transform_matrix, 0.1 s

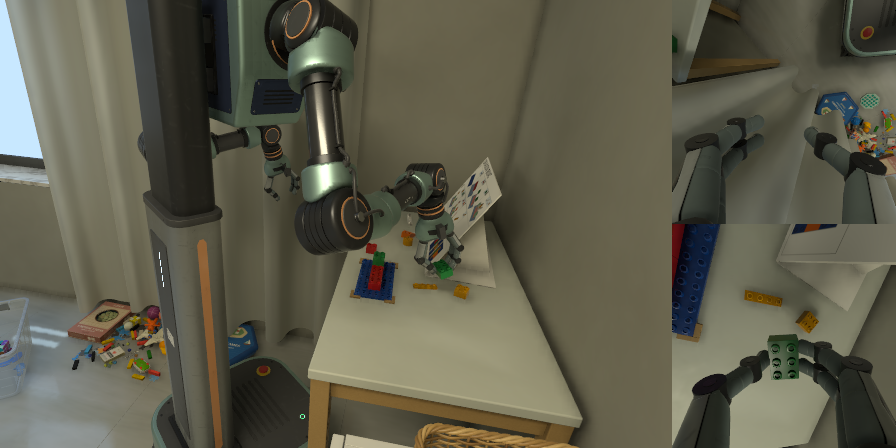R 373 -356 106, 32 -13 -94, 85 -40 34, 25, tips 0 -22 145, 12 21 146, -12 21 147. L 332 278 105, 34 9 -94, -94 13 -33, 43, tips 0 31 145, 12 -30 147, -12 -30 147. Base. Camera -383 -833 569, 60 69 -40, 77 -63 6
right matrix: 0.424 0.849 0.317 0.373 0.906 -0.404 -0.128 -0.356 0.019 0.341 -0.940 0.106; gripper: 0.025; thumb: 0.000 -0.022 0.145; index: 0.012 0.021 0.146; middle: -0.012 0.021 0.147
left matrix: -0.090 -0.936 0.341 0.332 -0.988 0.128 0.089 0.278 -0.127 -0.329 -0.936 0.105; gripper: 0.043; thumb: 0.000 0.031 0.145; index: 0.012 -0.030 0.147; middle: -0.012 -0.030 0.147
base: 0.000 0.000 0.000

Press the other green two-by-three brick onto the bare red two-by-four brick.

right matrix: 0.540 0.800 0.262 0.338 0.838 -0.539 -0.084 -0.318 0.074 0.264 -0.962 0.106; gripper: 0.011; thumb: 0.000 0.004 0.134; index: 0.012 0.001 0.139; middle: -0.012 0.001 0.139
left matrix: -0.090 -0.936 0.342 0.332 -0.988 0.127 0.089 0.277 -0.127 -0.329 -0.936 0.105; index: 0.012 -0.029 0.146; middle: -0.012 -0.030 0.146
